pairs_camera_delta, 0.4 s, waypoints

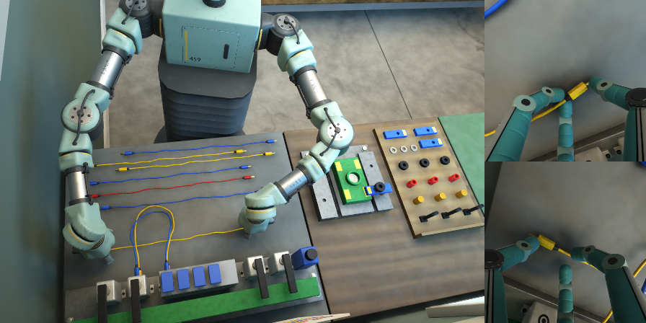R -416 264 1050, -17 43 89, 97 -10 23, 38, tips 0 -46 147, 15 8 146, -15 9 146. L 25 215 1149, -10 41 90, 98 -12 16, 26, tips 0 43 146, 8 -5 147, -9 -5 147. Base. Camera 1134, 13 -42 -90

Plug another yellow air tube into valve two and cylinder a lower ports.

R: position x=+0 y=+0 z=+0 thumb thumb_x=+0 thumb_y=+0 thumb_z=+0 index index_x=+0 index_y=+0 index_z=+0 middle middle_x=+0 middle_y=+0 middle_z=+0 | L: position x=+0 y=+0 z=+0 rotation rx=+0.0 ry=-0.1 rz=+0.0 grip=+3 thumb thumb_x=+0 thumb_y=+5 thumb_z=+0 index index_x=+0 index_y=+0 index_z=+0 middle middle_x=+0 middle_y=+0 middle_z=+0 | base forward=+0 left=+0 turn_left=+0.0
